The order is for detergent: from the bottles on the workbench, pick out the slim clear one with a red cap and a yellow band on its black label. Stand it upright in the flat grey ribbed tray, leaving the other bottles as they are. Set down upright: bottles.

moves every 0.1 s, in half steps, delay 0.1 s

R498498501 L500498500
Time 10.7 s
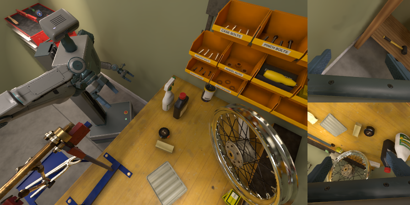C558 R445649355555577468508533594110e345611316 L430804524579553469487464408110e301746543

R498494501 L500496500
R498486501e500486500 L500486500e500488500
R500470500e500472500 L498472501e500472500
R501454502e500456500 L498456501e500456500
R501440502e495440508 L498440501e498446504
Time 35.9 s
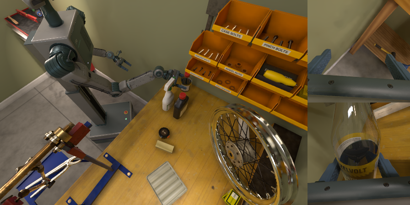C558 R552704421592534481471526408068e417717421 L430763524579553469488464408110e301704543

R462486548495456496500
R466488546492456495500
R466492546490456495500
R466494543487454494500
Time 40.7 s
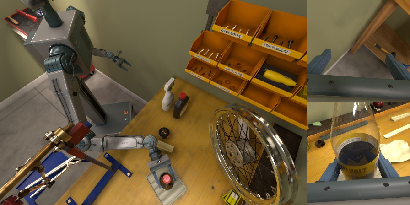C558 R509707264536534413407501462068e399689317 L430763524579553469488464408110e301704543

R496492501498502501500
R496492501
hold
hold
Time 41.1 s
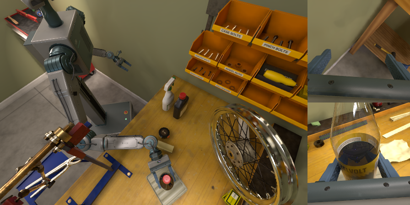C558 R509707263535534413407500463068e399689317 L430763524579553469488464408110e301704543

hold
hold
hold
R496490505
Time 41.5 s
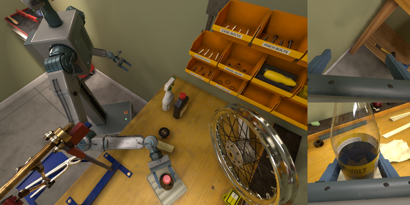C558 R509707263535534413407500463068e399689317 L430763524579553469488464408110e301704543

hold
hold
hold
hold
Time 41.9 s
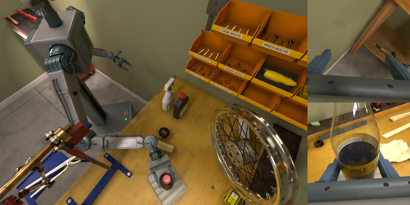C558 R509707263535534413407500463068e399689317 L430763524579553469488464408110e301704543

R497496502
R497502502
R497506502
R495506503
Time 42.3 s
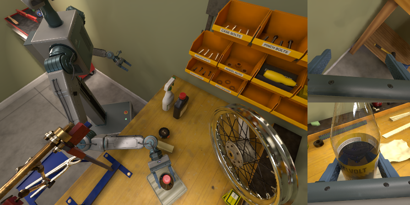C558 R509708263535534413407500463068e399690318 L430763524579553469488464408110e301704543

R496506505
R497492502
R497494502
hold
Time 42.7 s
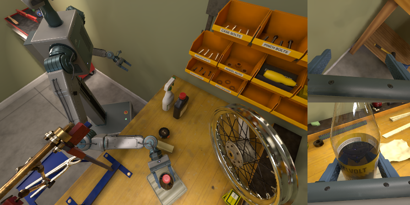C558 R508708263535534412407500463068e399690318 L430763524579553469488464408110e301704543

hold
hold
hold
R497494502499500498532
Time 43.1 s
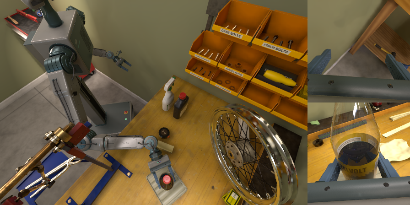C558 R508708263535534413407500463068e399690318 L430763524579553469488464408110e301704543

hold
hold
hold
hold
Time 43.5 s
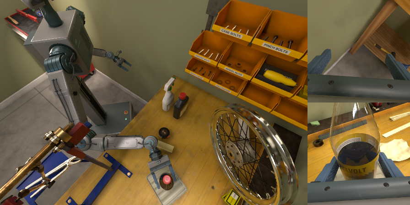C558 R508708263535534413407500463089e399690318 L430763524579553469488464408110e301704543

hold
R496496505
R492492517
R484486534
R476478554
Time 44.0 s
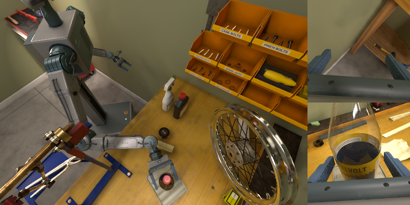C558 R508708264535534413407500463100e398690318 L430763524579553469488464408110e301704543

R471470569
R466464579
R467458581
R466456577
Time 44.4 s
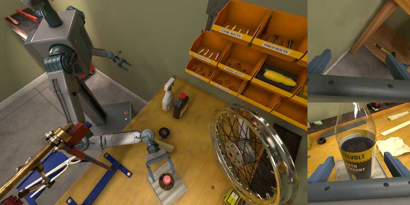C558 R505705273535534413407500463100e395690317 L430763524579553469488464408110e301704543

R471456569
R475458557
R480464546
R486474533
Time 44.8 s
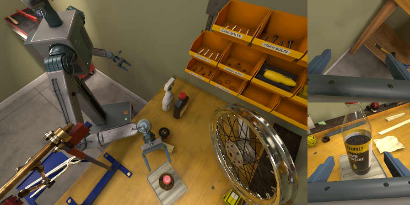C558 R500698285535534413407500463100e392689316 L430763524579553469488464408110e301704543

hold
hold
hold
hold
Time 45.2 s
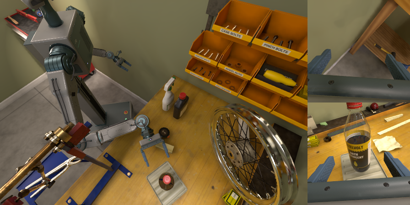C558 R498696288535534413407500463100e392689316 L430763524579553469488464408110e301704543

hold
hold
R498498501
R500498500
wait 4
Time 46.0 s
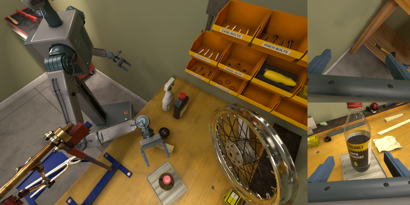C558 R499696288535534412407500463100e392690316 L430763524579553469488464408110e301704543

hold
hold
hold
hold
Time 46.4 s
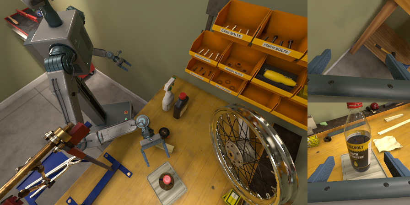C558 R499696288535534412407500463100e392690316 L430763524579553469488464408110e301704543

hold
hold
hold
hold
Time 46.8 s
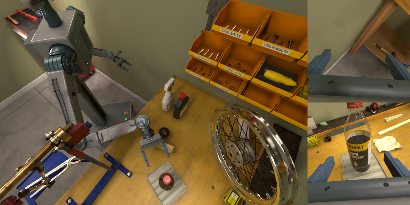C558 R499696288535534412407500463100e392690316 L430763524579553469488464408110e301704543

done
